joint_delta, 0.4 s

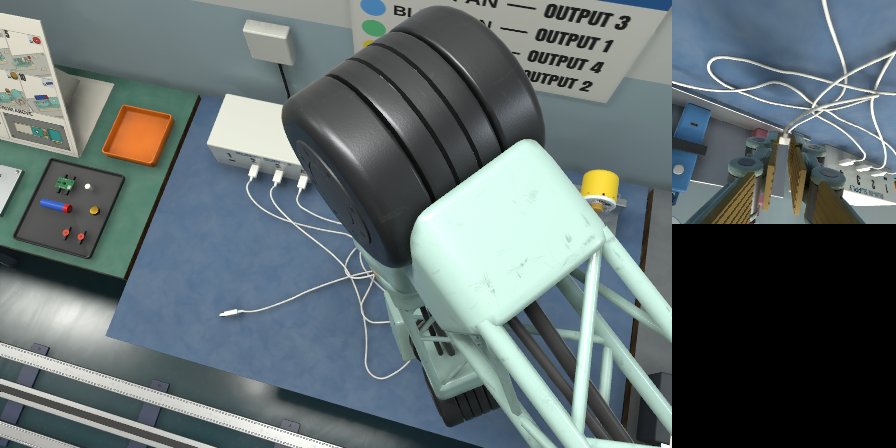R joints 42 71 132 16 -73 9, 521 -564 91, 37 -70 -61, 89 46 2, 11. Torso joints 352. Base. Camera 480 -255 1060, 15 -31 -94, -97 -21 -9

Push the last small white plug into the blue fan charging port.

R486507466675559545495 B500500500
